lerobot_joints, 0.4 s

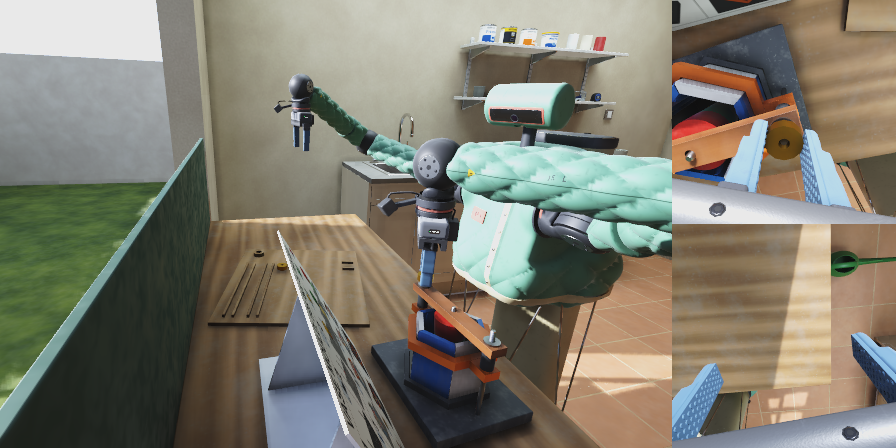R joints 132 80 -101 110 -72 116 -147, 568 -558 1175, 0 0 -100, 0 -100 0, 110. L joints 125 62 -110 126 109 -90 28, 588 280 1037, 0 0 -100, -55 -83 0, 29. Torso joints 531. Camera 991 786 1344, -37 -87 -32, -92 38 3
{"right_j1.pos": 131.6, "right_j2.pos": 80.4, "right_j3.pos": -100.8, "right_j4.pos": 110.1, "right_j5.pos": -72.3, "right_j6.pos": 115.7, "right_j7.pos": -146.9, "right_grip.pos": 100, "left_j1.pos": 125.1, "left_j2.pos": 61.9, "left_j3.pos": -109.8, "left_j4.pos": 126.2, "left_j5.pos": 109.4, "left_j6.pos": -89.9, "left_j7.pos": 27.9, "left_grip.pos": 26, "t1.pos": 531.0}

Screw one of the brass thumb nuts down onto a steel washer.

{"right_j1.pos": 131.7, "right_j2.pos": 80.4, "right_j3.pos": -100.7, "right_j4.pos": 110.0, "right_j5.pos": -72.2, "right_j6.pos": 115.7, "right_j7.pos": -146.9, "right_grip.pos": 100, "left_j1.pos": 122.0, "left_j2.pos": 62.3, "left_j3.pos": -106.1, "left_j4.pos": 126.1, "left_j5.pos": 108.7, "left_j6.pos": -91.5, "left_j7.pos": -22.4, "left_grip.pos": 0, "t1.pos": 530.4}
